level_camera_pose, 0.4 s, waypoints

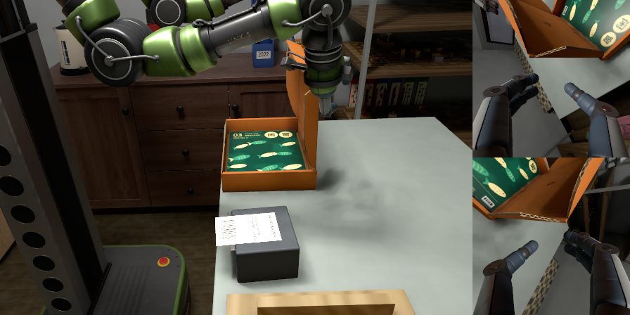R 194 273 712, 39 61 69, 30 -79 54, 40, tips 0 -29 145, 12 27 147, -12 28 147. L 192 274 1061, 38 61 -70, -30 79 53, 40, tips 0 30 146, 12 -28 146, -12 -27 146. Base. Camera 526, -2 51 86, 100 4 0
R549568428539561569530421554040t500500500i500500500m500500500 L548568515538561430470579553040t500500500i500500500m500500500 B500500500

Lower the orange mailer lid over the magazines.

R549568434539561569530421553040 L549568504538561430471579554040
